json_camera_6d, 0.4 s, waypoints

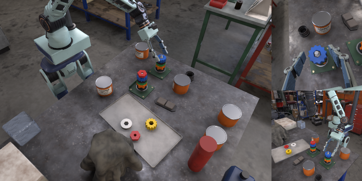R 146 -209 1125, 51 79 33, -61 61 -51, 72. Base. Camera 851, -1 -65 -76
{"arm": {"position": [0.146, -0.209, 1.125], "rotation": [0.607, -0.059, -0.792, -0.609, 0.606, -0.512], "gripper": 0.072}, "base": [0.000, 0.000, 0.000]}

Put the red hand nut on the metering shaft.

{"arm": {"position": [0.116, -0.222, 1.092], "rotation": [0.583, -0.029, -0.812, -0.651, 0.582, -0.488], "gripper": 0.072}, "base": [0.000, 0.000, 0.000]}
